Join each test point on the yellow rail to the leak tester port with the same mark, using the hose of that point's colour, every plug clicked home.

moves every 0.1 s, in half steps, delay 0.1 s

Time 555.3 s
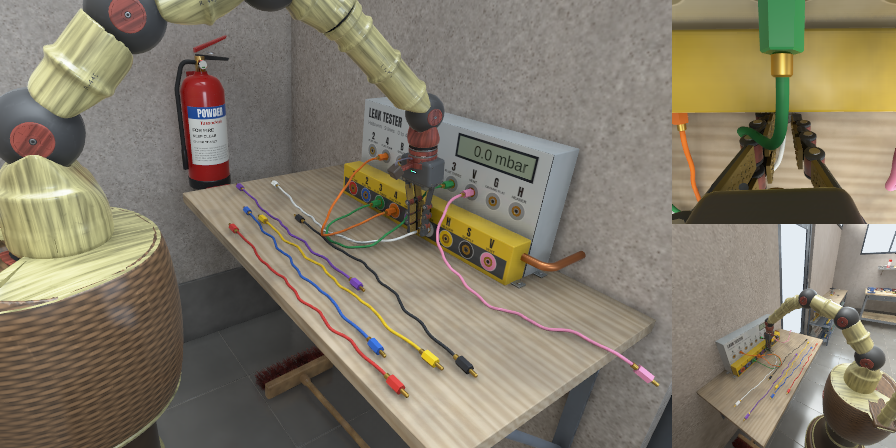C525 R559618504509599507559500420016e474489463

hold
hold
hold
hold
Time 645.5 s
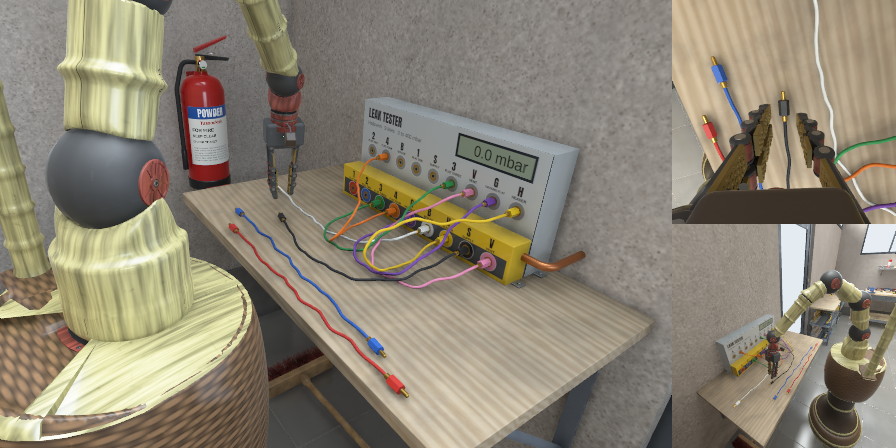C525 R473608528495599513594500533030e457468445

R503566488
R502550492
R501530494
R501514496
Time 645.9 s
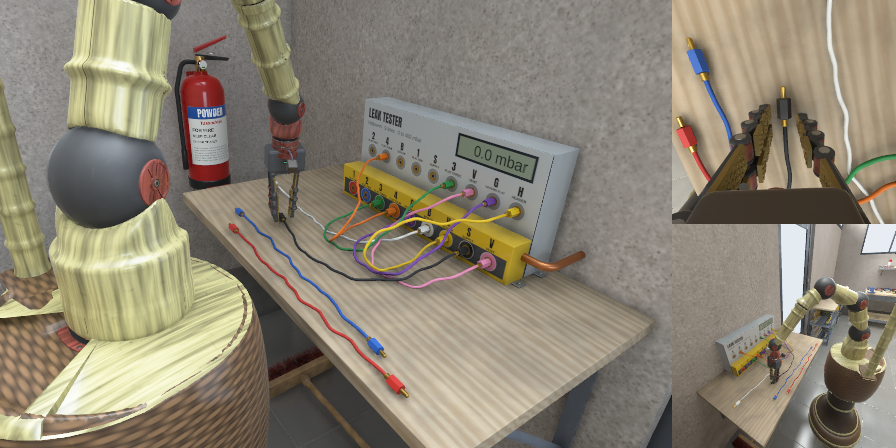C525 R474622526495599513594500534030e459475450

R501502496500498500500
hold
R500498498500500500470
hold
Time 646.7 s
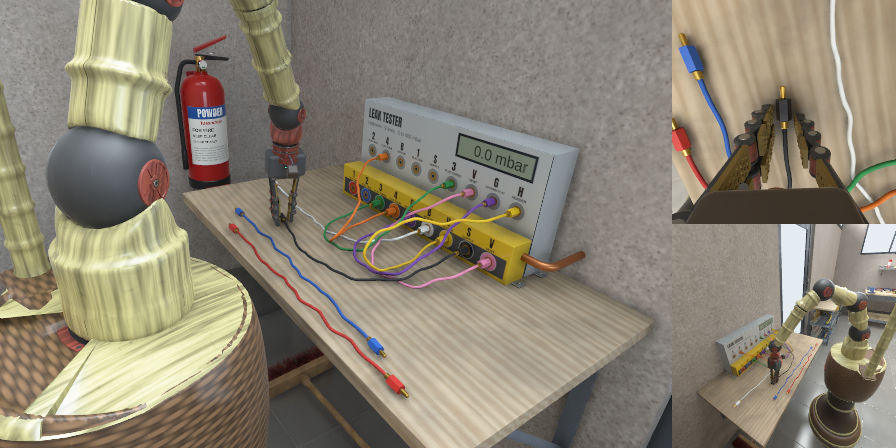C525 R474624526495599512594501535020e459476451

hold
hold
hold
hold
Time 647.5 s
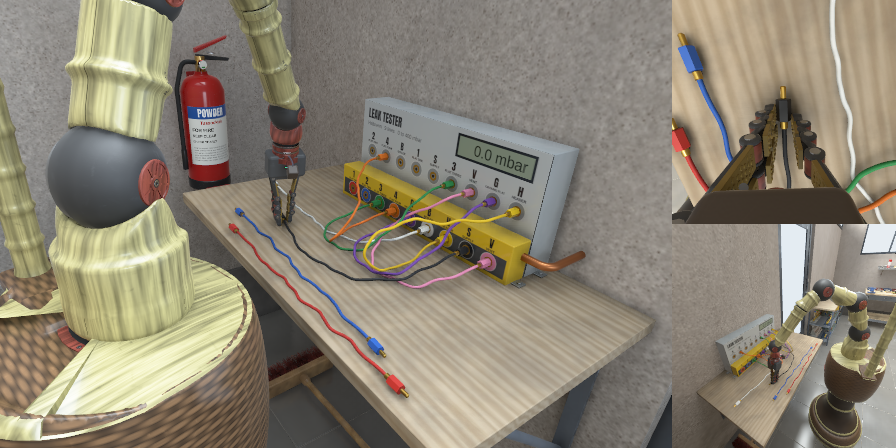C525 R474624526495599513594500535016e459476451

R501470496500502500500
R501440496500506500500
R502408498502518498500
R507396497500530500500
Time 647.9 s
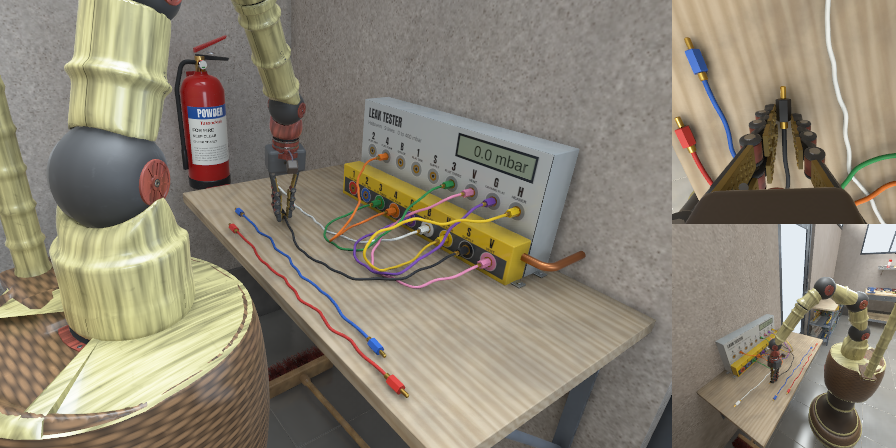C525 R474619526495599513594500533016e459473449

R528394496500536500500
R551406493498538500500
R575420492500540500500
R588428490500540500500
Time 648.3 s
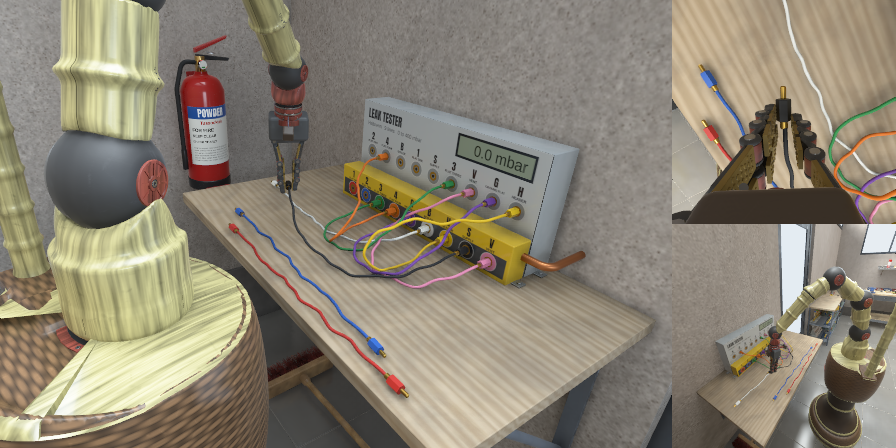C525 R479599525499599514599500510016e457462439

R594434490500540500500
R597440488498538500500
R601450487498538500500
R605458488500538498500
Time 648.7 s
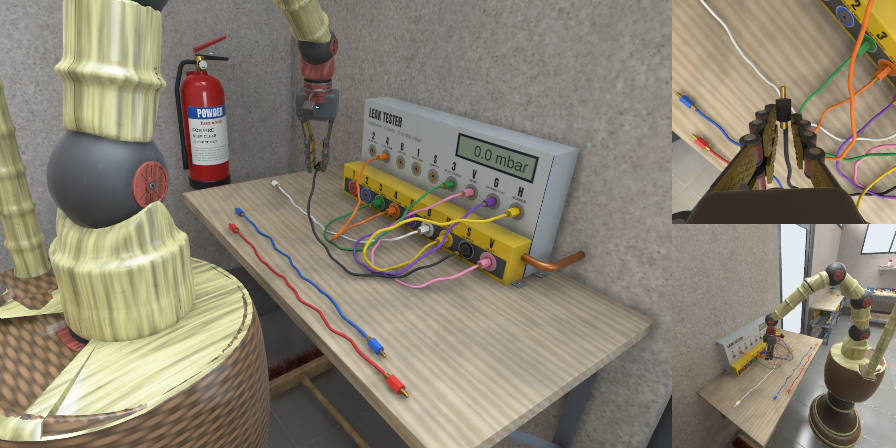C525 R498586524502599514598501482016e463459434

R607470486500540498500
R610482485498540498500
R612492485500540498500
R612496485500538498500
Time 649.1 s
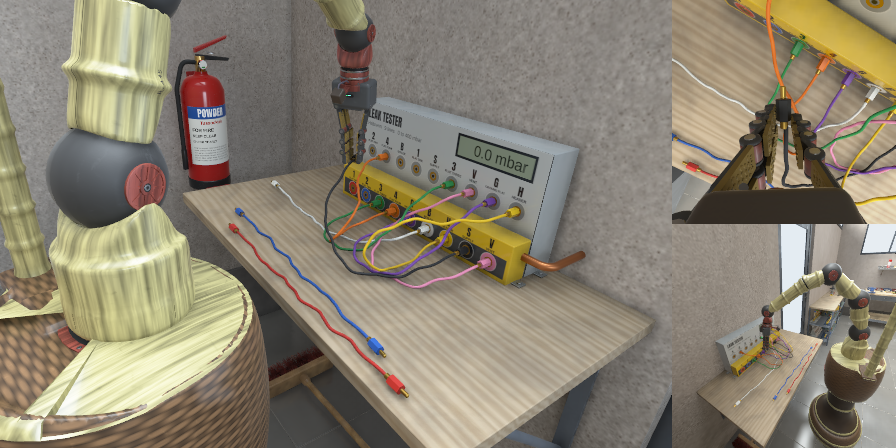C525 R520580521506599512590500455016e471460433

R612500485500538498500
R609502487500538500500
R599520495500538500500
R585538502500536498500
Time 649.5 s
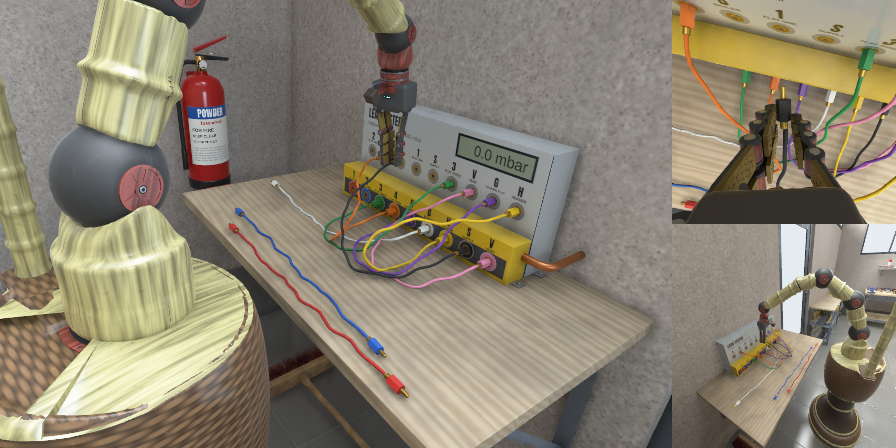C525 R543580519508599510574500433016e481466436

R561550511501528496500
R536546514500518498500
R512528509500508498500
R502508500
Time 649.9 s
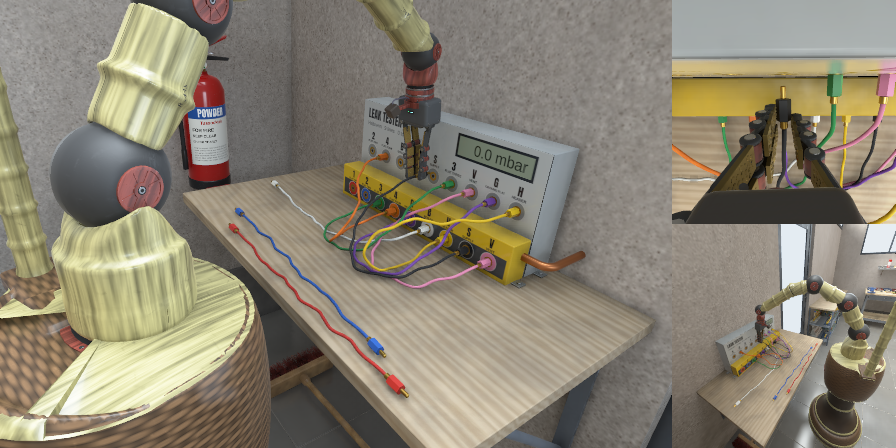C525 R557589521510599507558500419016e490475442

hold
hold
hold
hold
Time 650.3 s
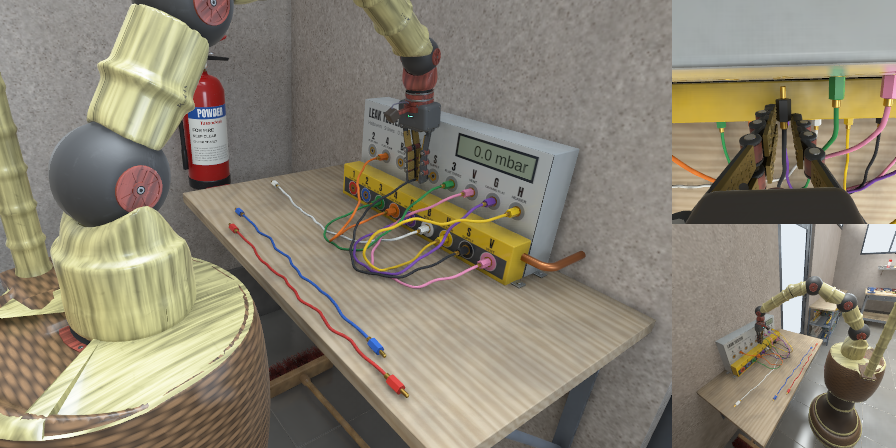C525 R558591522511599508558500418016e490476442

R502498498
R502498498
hold
hold
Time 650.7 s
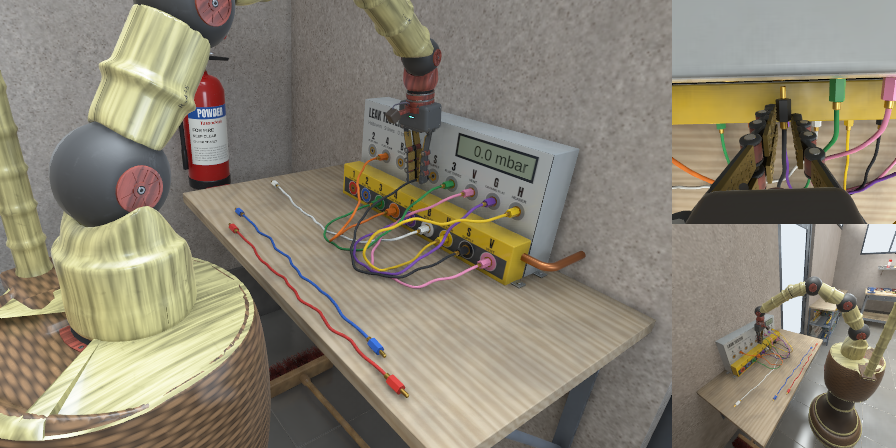C525 R558591522511599508558500418016e491476443

hold
R502496498
R506494499
R510494502
R513496505
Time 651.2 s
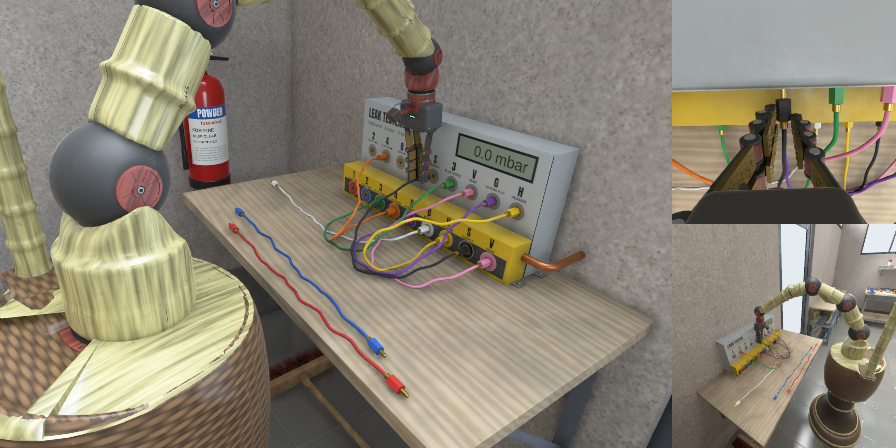C525 R559591522511599508558500418016e491477443

R515496507
R515496507
R511494504
hold
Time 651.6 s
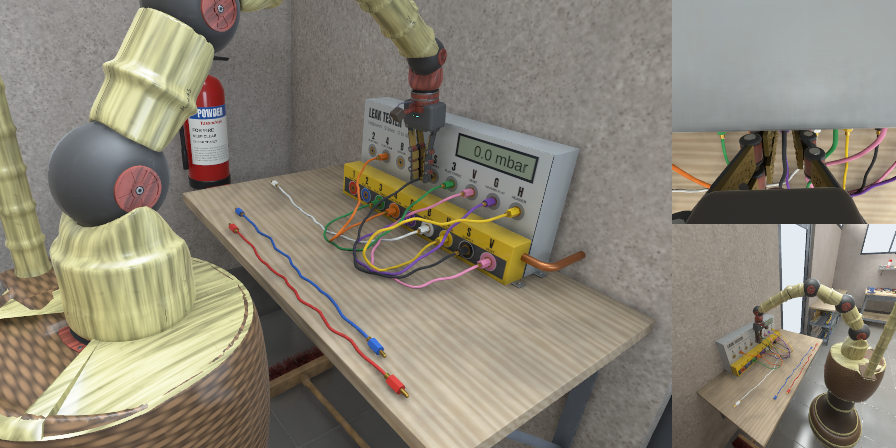C525 R561591524511599507558500418016e493479444

hold
hold
R511492504503500497500
R518490510503498495500
R526488514505498495500
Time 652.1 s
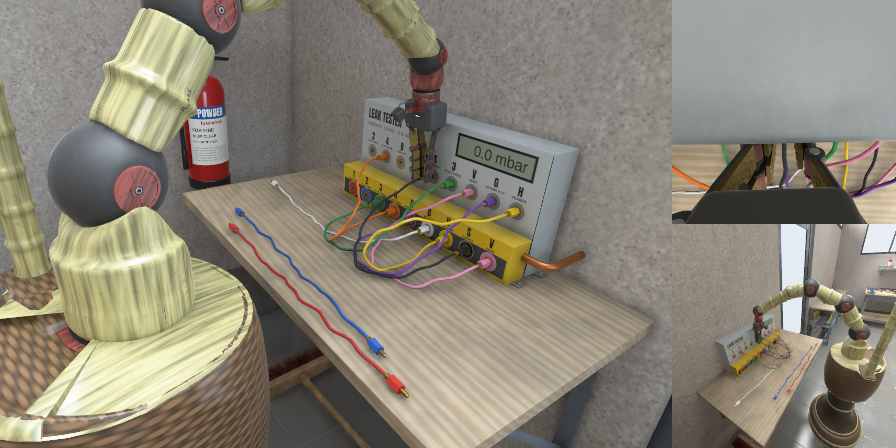C525 R561591524511599507558500419016e493479445

R531486519506500493500
R536484522508500490500
R536482522
R538480525
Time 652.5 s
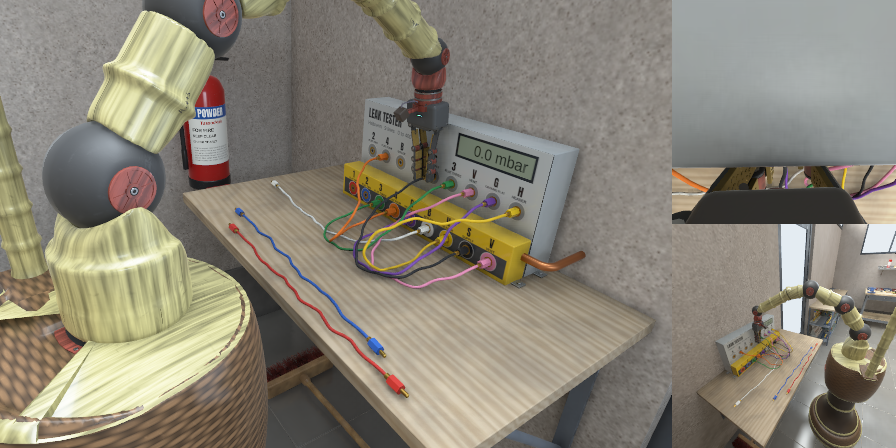C525 R563591525510599507559499419016e495482446

R536482522
R525484516508500490500
R513488507508502493500
R504492501505502495500
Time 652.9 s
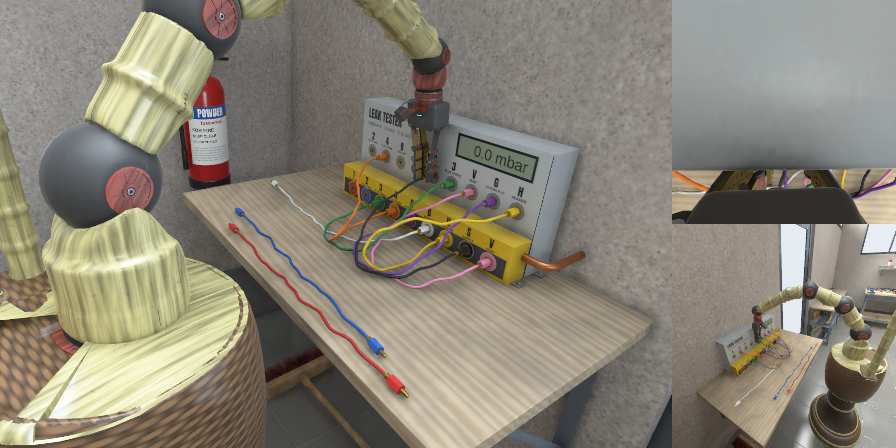C525 R563591525510599507559499419016e496483447

R497494495503502497500
R495496495
hold
hold
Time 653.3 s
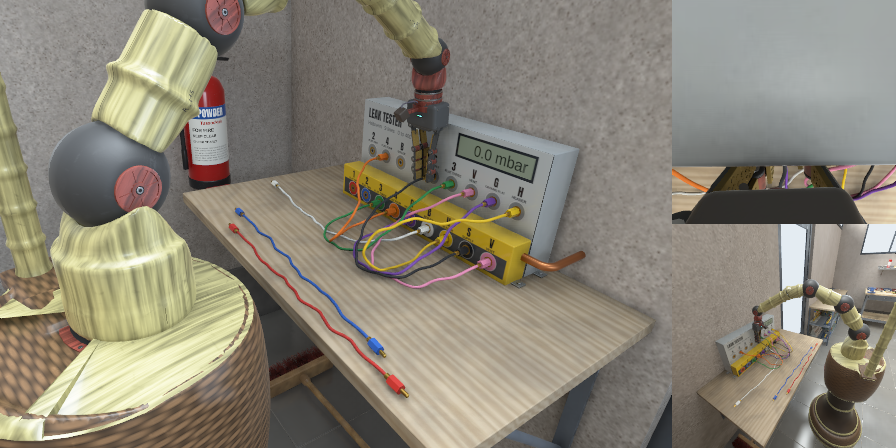C525 R563591525511599507559500419016e494480445

R497494493500502500511
hold
hold
hold
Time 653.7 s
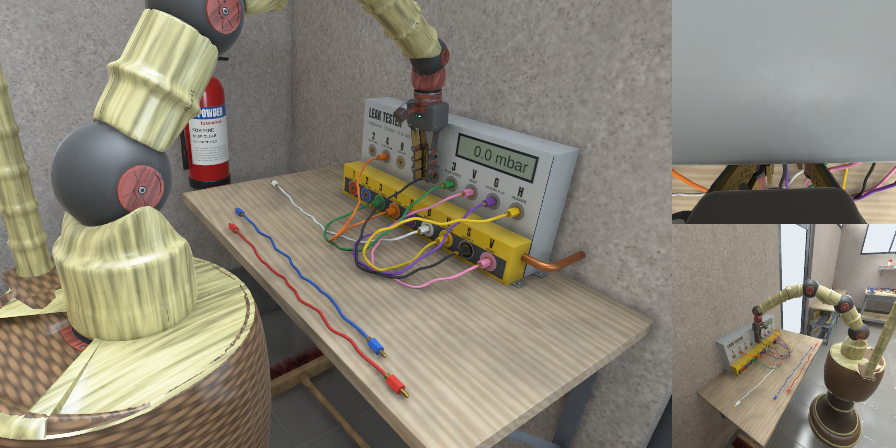C525 R563591525511599507558500419016e494480445

hold
hold
hold
hold
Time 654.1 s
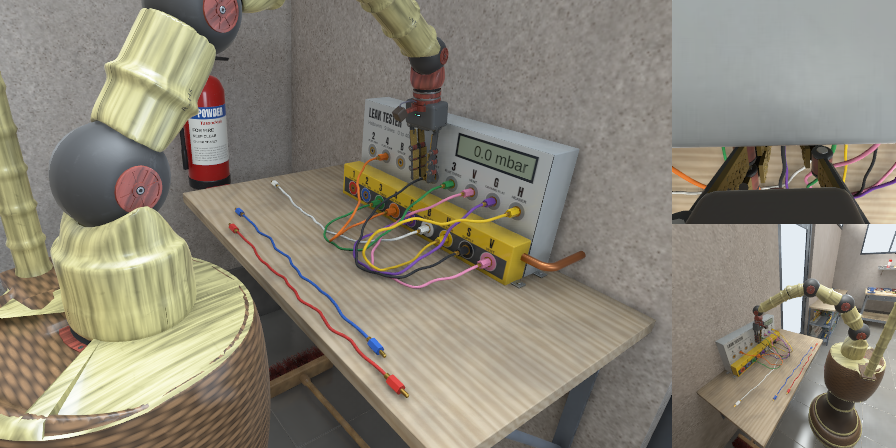C525 R562590524511599507558500419027e493479445

R498484498
R493456492
R477434495502492500503
R451432502500476500500
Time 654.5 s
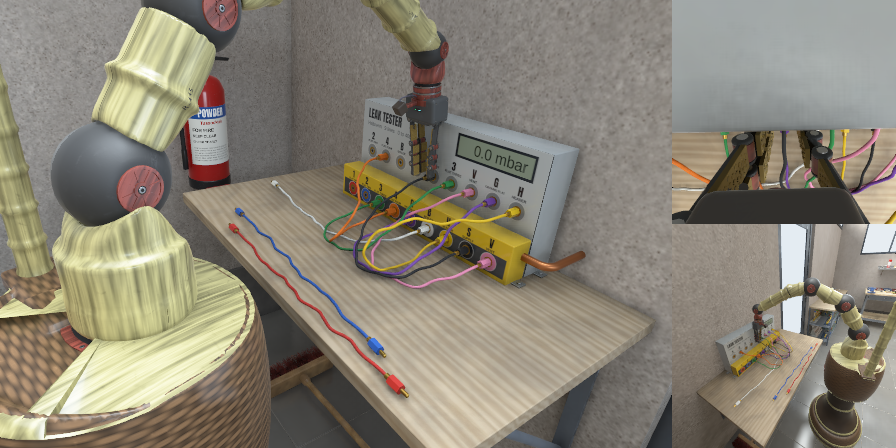C525 R561586524511599508558500419027e492477444

R428452521500466500500
R415480545500464500500
R407502562500464502500
R406510568500462502500
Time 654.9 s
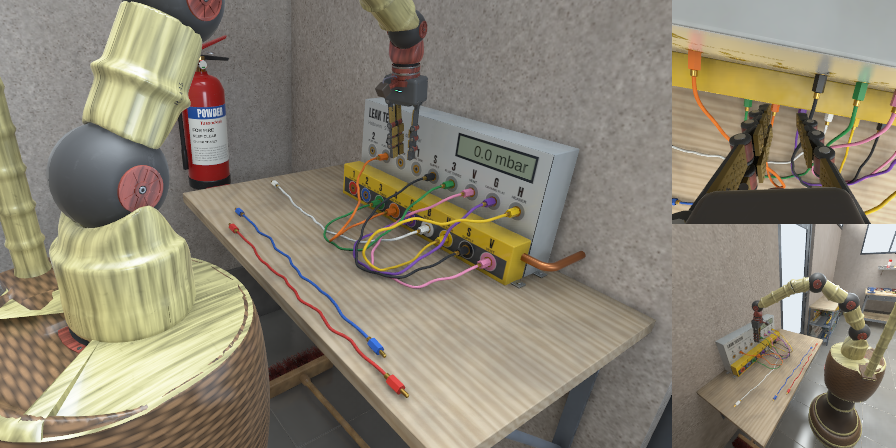C525 R546578530509599510575500434030e485471442

R404508565500462500500
R405504563502462500500
R405504561502462500500
R405508563502464500500
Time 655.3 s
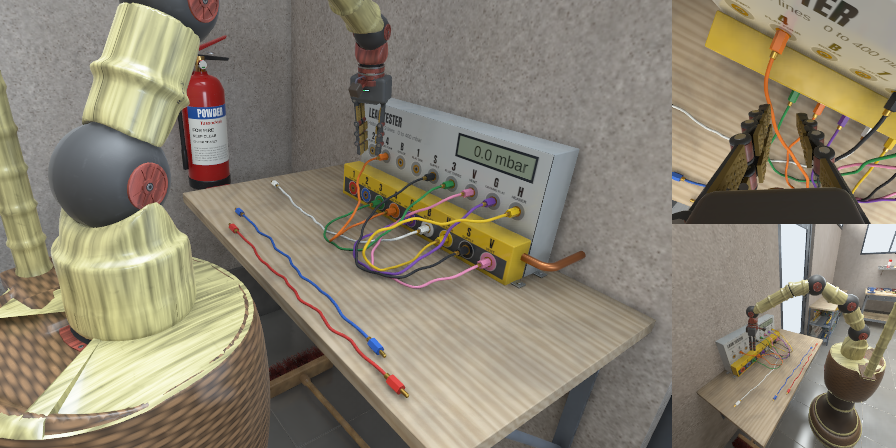C525 R526580545506599512590499457030e477473449

R406516564502464502500
R406522564502462502500
R409526562502462500500
R409530560502462500500
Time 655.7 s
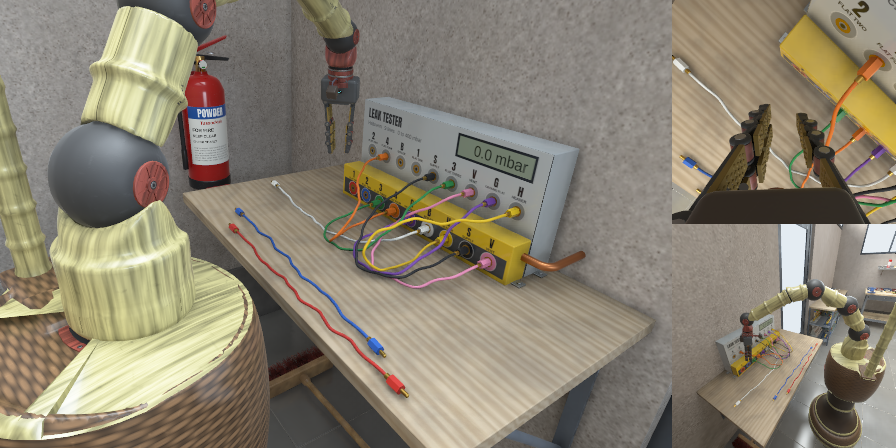C525 R507585558503599513598500483030e470477457

R412534559502462500500
R412540559502464500500
R412542559502464500500
R412542559502462502500
